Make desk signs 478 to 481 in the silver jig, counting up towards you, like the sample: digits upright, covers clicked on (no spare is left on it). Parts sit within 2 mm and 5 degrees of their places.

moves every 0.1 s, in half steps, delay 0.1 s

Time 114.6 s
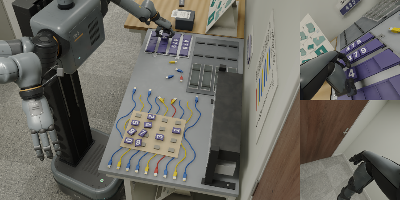C547 R424703402500600500531500405096t517487622i529606623m506607625r482607621e339676465 L517818677500600500400500501018t517478608i526430609m506455564r487458557e419722669

L502502501490502502500e523472513
L504502502482504500500e545454521
L504504502487504500500e535470514
L502508501
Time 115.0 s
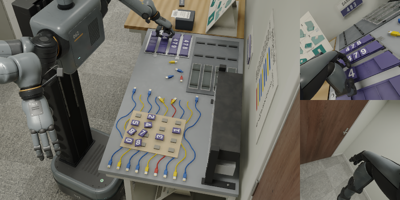C547 R424703402500600500531500405096t517487622i529606623m506607625r482607621e339676465 L518819677500600491400500504018t517478608i526430609m506455564r487458557e425716672

L500506500e497516496
L499504502e492520494
L499504502e492520494
L500506500e492518494
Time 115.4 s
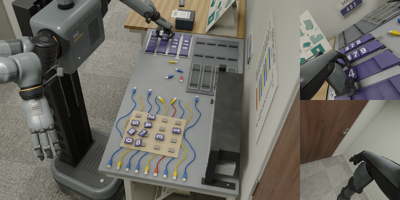C547 R424703402500600500531500405096t517487622i529606623m506607625r482607621e339676465 L518821677500600490400500504018t517478608i526430609m506455564r487458557e424719671

Le497514496
hold
hold
Lt500496499i500504498e496506498
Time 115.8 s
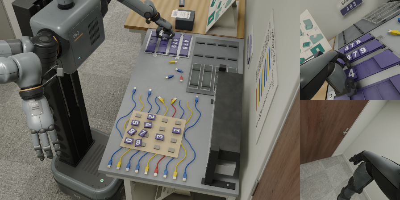C547 R424703402500600500531500405096t517487622i529606623m506607625r482607621e339676465 L518821677499600490400500504018t517478608i526430609m506455564r487458557e423721671

L500500500t500499500i500501500e489510495
L500498500t500501500i500499500e492516494
L501496498t500502500i500498500e490514493
L502484496t500503500i500497500e484512492
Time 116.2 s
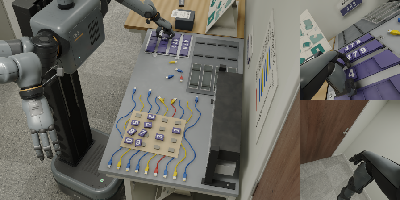C547 R424703402500600500531500405096t517487622i529606623m506607625r482607621e339676465 L518821677499600490400500504020t517479608i526429609m506455564r487458557e421724669

L503472488499504502500i500497500m500501505r500501504e478514490
L508466464499512502500m500501507r500502506e477530483
L518462433500520500500m500501507r500502506e478544476
L525468408500530500500m500500506r500500506e491552476
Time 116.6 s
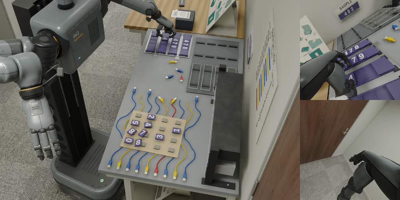C547 R424703402500600500531500405096t517487622i529606623m506607625r482607621e339676465 L520813669498600490401500513023t517481608i526427609m506457570r487460562e416730666

L528480389502536501500r500500504e512536488
L527488378503538499500e528514502
L524494379501538498500m500500501r500500501
L519498374500540500500
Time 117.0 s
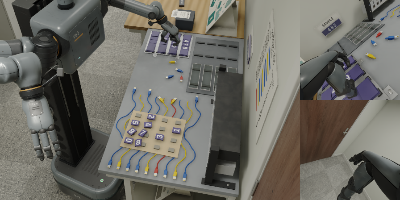C547 R424703402500600500531500405096t517487622i529606623m506607625r482607621e339676465 L526810643497600493408500540023t517481608i526426609m506457574r487460566e421735665

L512500375500540500500
L508500371501540498500
L502500373501540498500
L498500373501540498500
